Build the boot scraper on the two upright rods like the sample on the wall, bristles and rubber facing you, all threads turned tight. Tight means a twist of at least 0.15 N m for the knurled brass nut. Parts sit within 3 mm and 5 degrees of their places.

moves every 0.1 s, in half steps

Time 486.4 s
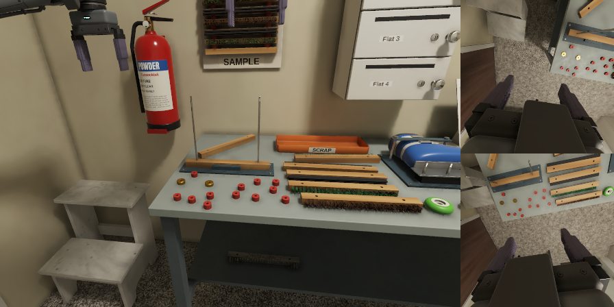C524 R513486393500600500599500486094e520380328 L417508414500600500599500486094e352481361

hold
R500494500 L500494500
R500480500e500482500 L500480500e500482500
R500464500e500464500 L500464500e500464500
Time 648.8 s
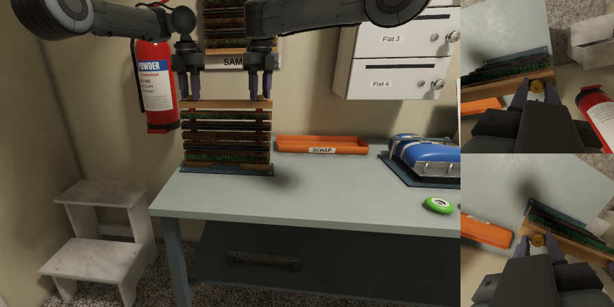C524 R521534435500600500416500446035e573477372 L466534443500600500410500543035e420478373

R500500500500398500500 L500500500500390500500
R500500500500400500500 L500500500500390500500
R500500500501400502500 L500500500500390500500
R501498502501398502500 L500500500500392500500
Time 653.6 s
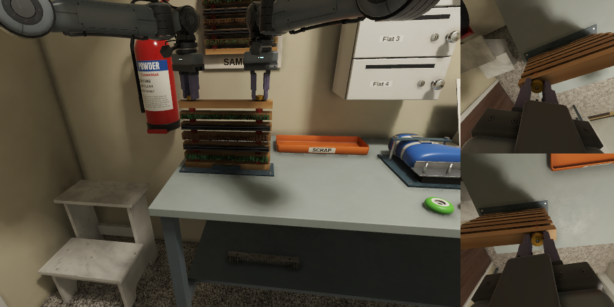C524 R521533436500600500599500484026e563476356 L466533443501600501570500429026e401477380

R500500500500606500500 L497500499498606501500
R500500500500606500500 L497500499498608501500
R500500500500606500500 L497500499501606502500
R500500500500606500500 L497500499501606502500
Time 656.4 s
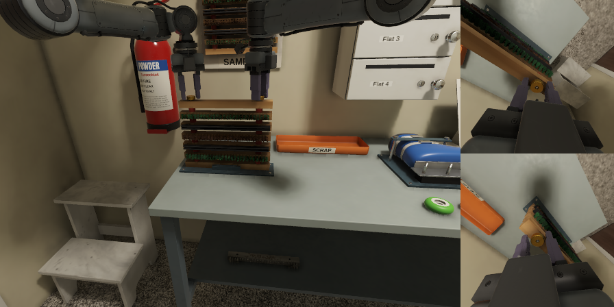C524 R521533436500600500447500415035e572477369 L466533443500600500409500459036e415478373

R500500500501396502500 L500500500500390500500
R500500500501394502500 L500498500500392500500
R500500500500394500500 L500498500500392500500
R500500500500394500500 L500500500500390500500
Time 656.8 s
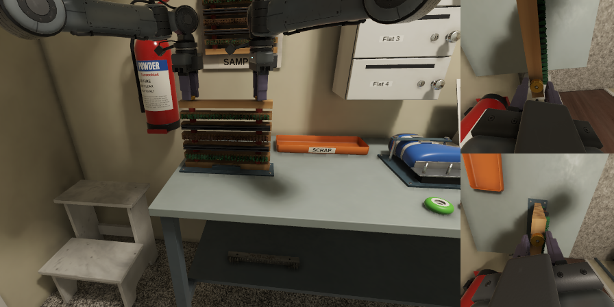C524 R521533436500600500525500403035e568477363 L466533443500600500469500405036e408477375

R500500500500396500500 L500500500500392500500
R500500500500396500500 L499500498500392500500
R500498500500396500500 L500500500500392500500
R498498501500396500500 L501500502500392500500
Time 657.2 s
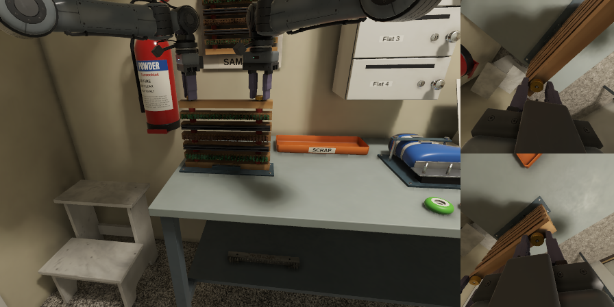C524 R521533435500600500587500450035e565476358 L466533443500600500549500413036e403477378

R500500500500396500500 L500500500500390500500
R500500500500396500500 L498500501500390500500
R500500500500396500500 L500500500500392500500
R500500500500394500500 L500500500500392500500
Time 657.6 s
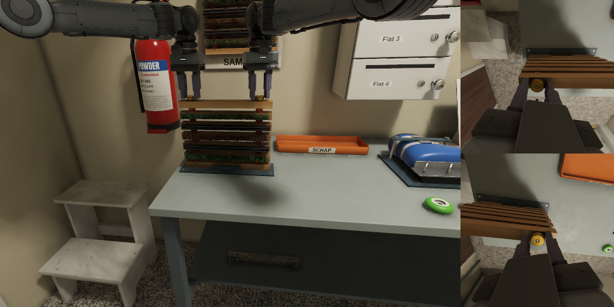C524 R521533436500600500596500527035e561476354 L466533443500600500598500478036e399477383

R500500500500394500500 L500500500500392500500
R500500500500396500500 L500500500500390500500
R500500500500396500500 L500500500500390500500
R500502500498396501500 L500500500500392500500
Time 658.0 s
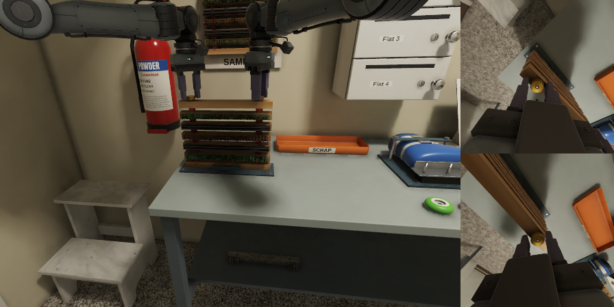C524 R521533436500600500547500588035e556476352 L466533443500600500582500558036e396478388

R500500500500396500500 L500500500500392500500
R500500500500396500500 L498500501500392500500
R500500500500394500500 L501500502500390500500e496502535
R500500500500394500500 L500500500500390500500
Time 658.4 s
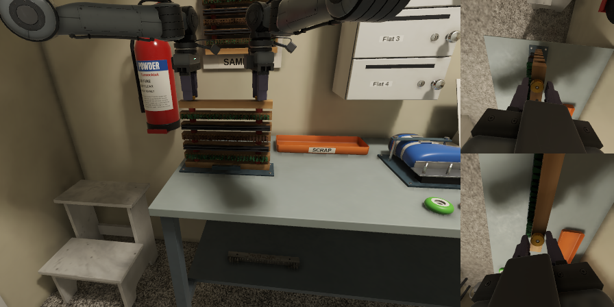C524 R521533435500600500469500595035e549476351 L466533443500600500512500599036e395478395

R501500502500398500500 L500500500500394500500
R500500500500432500500 L500500500500428500500
R500500500500474500500 L500500500500472500500
hold
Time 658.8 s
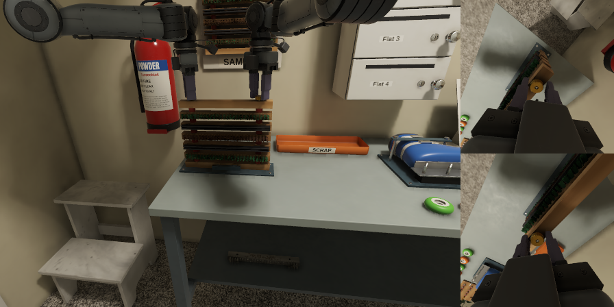C524 R521533436500600500434500575035e545477352 L466533443500600500470500595036e395478399

R500500500500500500477 L502500499500500500477
hold
hold
hold
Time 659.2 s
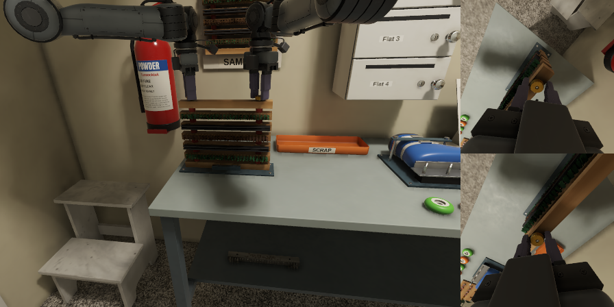C524 R521533436500600500434500575026e545477352 L466533443500600500470500595027e395478399

hold
hold
R500500500500504500500 L500500500500504500500
R500500500500538500500 L500500500500538500500
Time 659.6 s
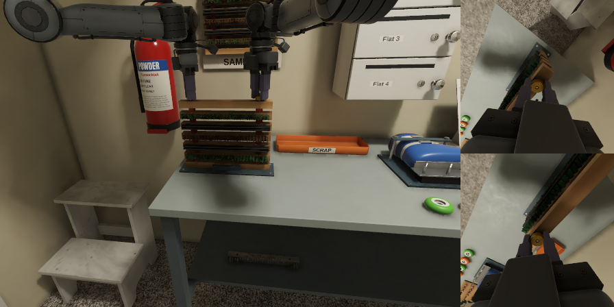C524 R521533436500600500437500578026e545477352 L466533443500600500474500597026e395478399

R500500500500580500500 L500500500500580500500
R500500500500602500500 L500500500500602500500
R500500500500606500500 L500500500500606500500
R500500500500606500500 L500500500500606500500
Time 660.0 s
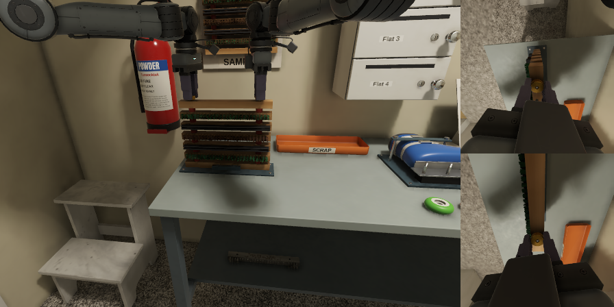C524 R521533436500600500509500600026e550476351 L466533443500600500548500588026e395478393

R500500500500606500500 L500500500500606500500
R500500500500606500500 L500500500500606500500
R500500500500606500500 L499500498500606500500
R500500500500606500500 L499500498500606500500
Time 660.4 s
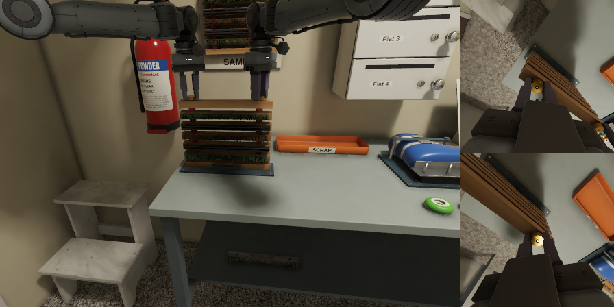C524 R521533436500600500578500562026e556476352 L466533443500600500597500525026e397478387

R500500500500606500500 L499500498500608500500
R500500500500606500500 L499500498500608500500
R500500500500608500500 L499500498498606501500
R500500500500608500500 L499500498498606501500
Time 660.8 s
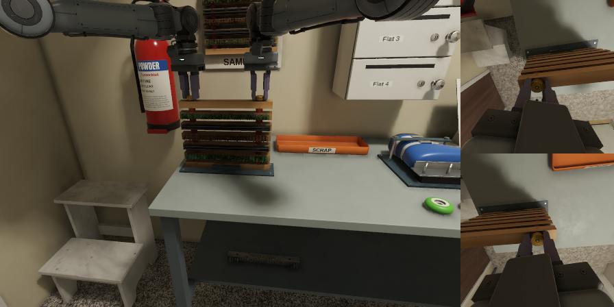C524 R521533436500600500599500485026e562476355 L466533443500600500585500447026e399477382

R500500500500606500500 L499500498500606500500
R500500500500606500500 L499500498500606500500
R500500500500606500500 L499500498498606501500
R500500500500606500500 L497500499498606501500
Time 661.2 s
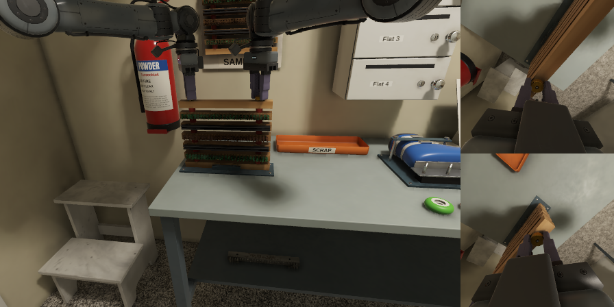C524 R521533436500600500558500418026e566476359 L466533443500600500520500402026e403477378

R500500500500606500500 L497500499500606500500
R500500500500606500500 L500500500500608500500
R500500500500606500500 L500500500501606502500
R500500500500606500500 L500500500500606500500
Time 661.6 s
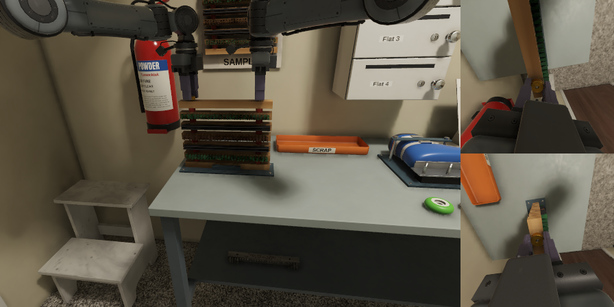C524 R521533436500600500480500402026e569477364 L466533443500600500442500418026e408478375

R500500500500606500500 L500500500500608500500
R502500499500608500500 L499500498500608500500
R502500499500608500500 L499500498500606500500
R500500500499606498500 L499500498500606500500
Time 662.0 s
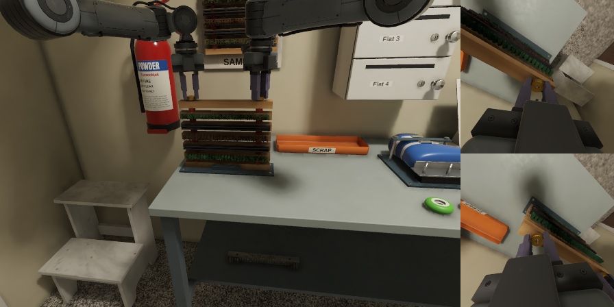C524 R521534436500600500415500447026e572477370 L466533443500600500401500486026e415478373

R500500500499604498500 L499500498500604500500
R500500500500570500500e510498529 L499500498500570500500
R500500500500526500500 L499500498500526500500
hold
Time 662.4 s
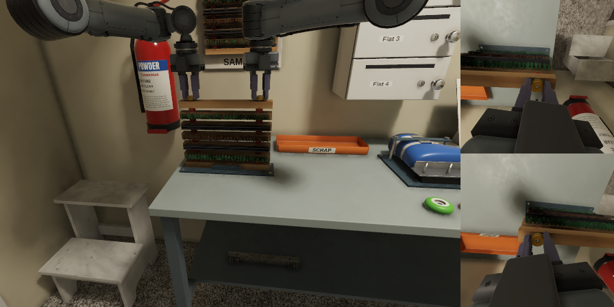C524 R521534435500600500401500486025e574477376 L466533443500600501404500528026e419478373

R500500500500500500500 L499500498498500501500
hold
hold
R500500500500500500510 L499500498500498500510
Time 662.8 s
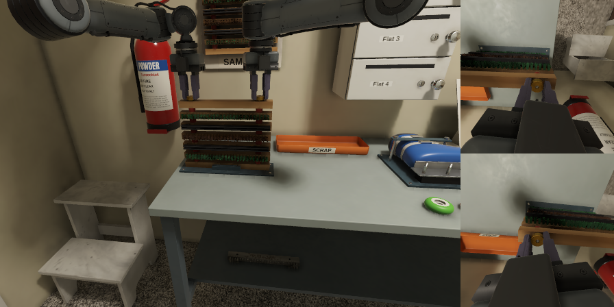C524 R521534435500600500401500486025e574477376 L466533443500600500404500528026e420478373

hold
hold
R500500500
R500500500500498500500 L500500500500496500500
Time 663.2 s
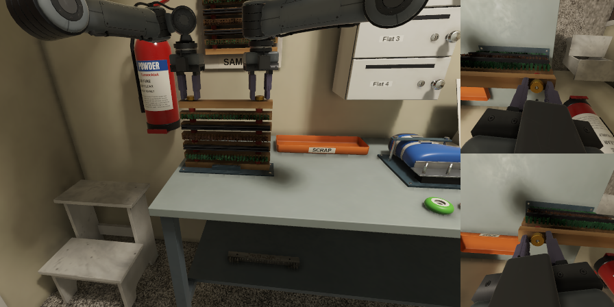C524 R521534436500600500401500486035e574477376 L466534443500600500404500528036e419478373

R500500500500462500500 L500500500500462500500
R500500500500418500500 L500500500500420500500
R499500498500396500500 L500500500500400500500
R500500500500392500500 L500500500500396500500
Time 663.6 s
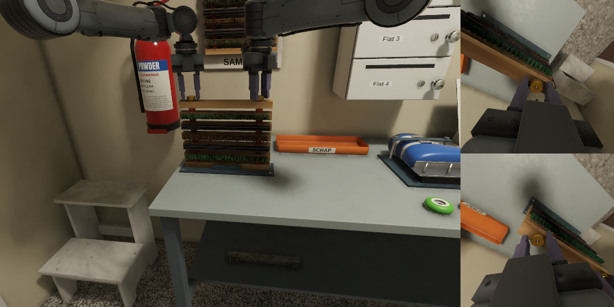C524 R521534436500600500427500432035e573477372 L466534443500600500405500469036e415478373

R500500500500392500500 L500500500500396500500
R500500500501390502500 L500500500500394500500
R500500500501390502500 L500500500500394500500
R500500500500390500500 L500498500500396500500
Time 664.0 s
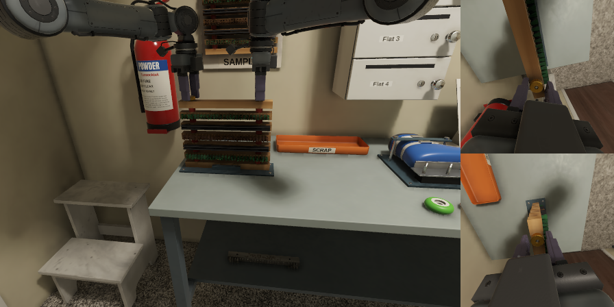C524 R521534436500600500502500400035e569477365 L466534443500600500456500410036e409477375

R500500500500390500500 L501498502500396500500
R500500500500392500500 L501500502500396500500
R499500498500392500500 L500502500500396500500
R498498501500390500500 L499500498500396500500
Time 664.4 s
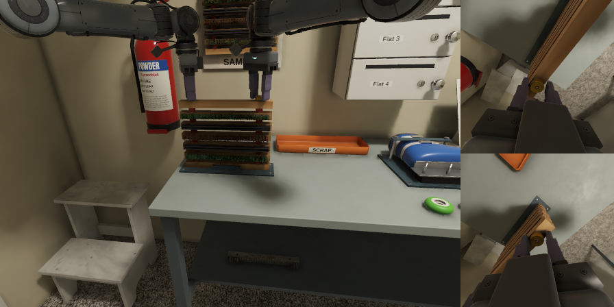C524 R521534435500600500575500434035e566476360 L466534443500600500534500406036e404477378

R498500501500392500500 L500500500500396500500
R500500500500392500500 L500500500500394500500
R501500502500392500500 L500500500500396500500
R500500500500390500500 L500500500500396500500
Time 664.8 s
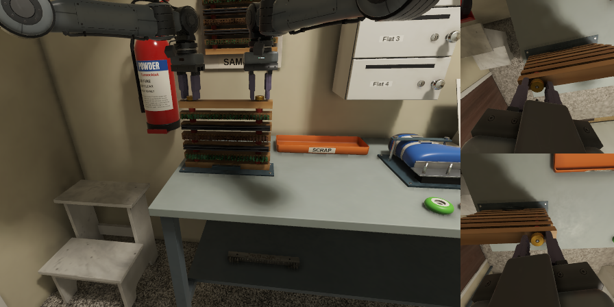C524 R521534436500600500599500512035e562476356 L466533443500600500591500459036e400477381

R500500500500392500500 L500500500500396500500
R502500499500392500500 L500500500500396500500
R500500500498390501500 L500500500500394500500
R500500500500390500500 L500500500500394500500
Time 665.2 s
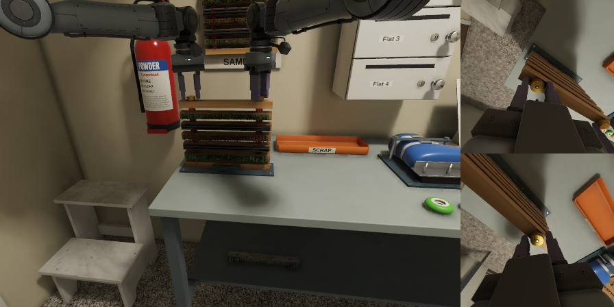C524 R521533436500600500558500582035e556476352 L466534443500600500593500537036e397477386

R500500500500392500500 L500500500500396500500
R500500500500392500500 L502500499500396500500
R500500500500390500500 L498500501500396500500
R500500500500390500500 L498500501500396500500
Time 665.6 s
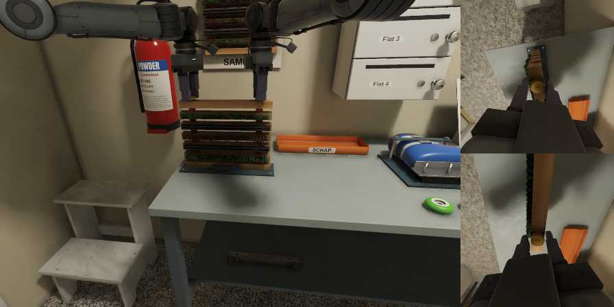C524 R521534436500600500478500598035e551476351 L466534443500600500538500592036e395478392

R500500500500392500500 L502500499500394500500
R500500500500394500500 L500500500500398500500
R500500500500428500500 L498500501500432500500
R500500500500472500500 L500500500500474500500
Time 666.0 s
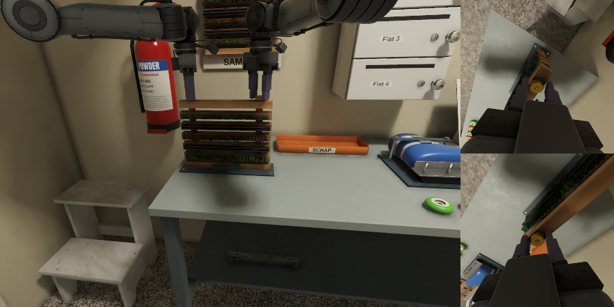C524 R521534435500600500425500566035e545477352 L466534443500600500478500598036e395478398

hold
R500500500500502500477 L502500499500500500477
hold
hold
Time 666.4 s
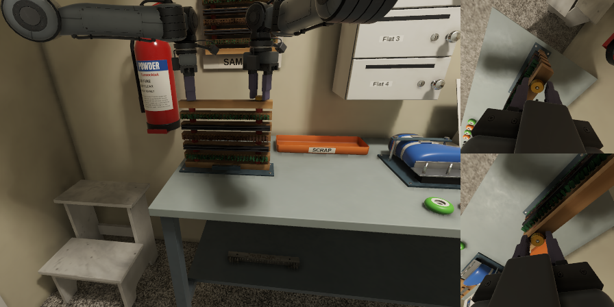C524 R521534435500600500425500566035e545477352 L466534443500600500478500597036e395478398

hold
hold
hold
R500500500500502500500 L500500500500504500500
